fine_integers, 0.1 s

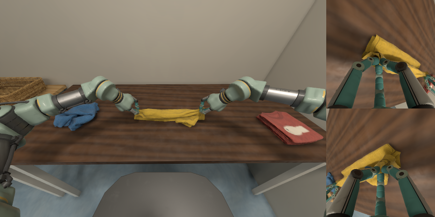R 588 -225 879, 43 36 -83, -74 -39 -55, 1, tips 0 -9 145, 8 5 147, -6 4 145. L 588 152 877, 42 -36 -83, 74 -39 54, 2, tips 0 5 147, 8 -7 147, -6 -8 145. Base. Head 0 40. Camera 111 0 1292, 76 0 -65, 0 -100 0
58787,-22515,87851,-22199,12855,-2655,84,0,-868,14538,789,471,14706,-634,379,14525,58845,15244,87719,22328,12870,2617,171,0,546,14668,827,-691,14745,-607,-837,14509,0,0,0,5,6994

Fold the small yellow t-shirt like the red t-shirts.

58768,-22509,87874,-22200,12849,-2665,4130,0,2010,12410,-3084,-1748,10840,2657,-1533,11222,58847,15255,87791,22304,12831,2693,4411,0,-2620,12250,-2941,1650,10903,2643,1528,11150,3,-2,0,3,6993
